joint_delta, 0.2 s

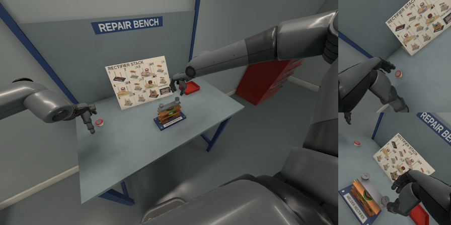R joints -49 146 38 104 124 -21 5, 607 -249 204, 1 1 -100, 88 47 1, 36, tips 16 20 123, 26 73 124, 6 73 124, -13 40 66. L joints 75 82 -73 112 -115 61 -118, 560 206 176, 1 -1 -100, -100 -10 -1, 96, tips 17 13 122, 29 -106 123, 6 -107 125, -18 -107 121. Torso joints 690. Base. Head -19 47. Camera 125 -26 594, 64 -23 -73, -33 -94 0

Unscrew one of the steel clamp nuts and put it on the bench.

R512488506507470482538501t500500500i500500500m500500500r500500500 L500500500500499500500500 B500500500
